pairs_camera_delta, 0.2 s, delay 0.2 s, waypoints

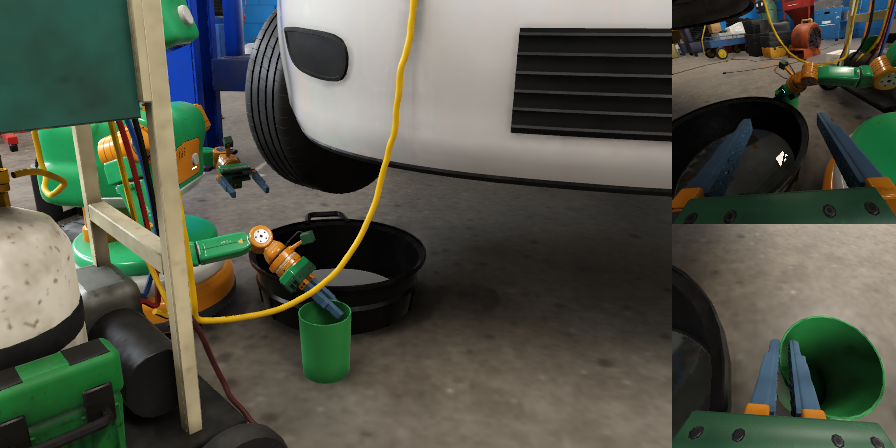R 6 185 1239, 75 66 -7, -36 30 -88, 10. L -227 -87 1515, 47 46 -75, -88 15 -45, 80. Camera 720, 0 -94 -34

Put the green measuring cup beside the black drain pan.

R: position x=+0 y=+0 z=+0 rotation rx=-0.6 ry=+0.5 rz=+0.2 grip=+20 | L: position x=+0 y=+0 z=+0 rotation rx=+0.0 ry=+0.0 rz=-0.1
